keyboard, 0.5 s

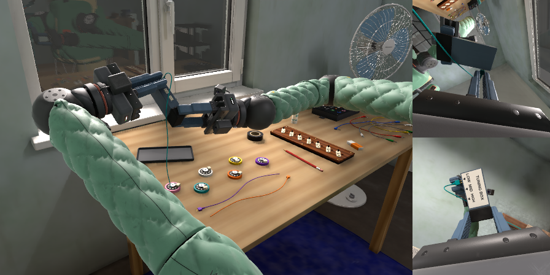R -53 247 638, -91 -9 -41, -32 77 55, 45. L -99 168 645, 77 -14 62, -55 -63 55, 9. Camera 1223, 1 42 91, 100 -2 0

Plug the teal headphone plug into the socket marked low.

R> x10 L> a1 f1 x9
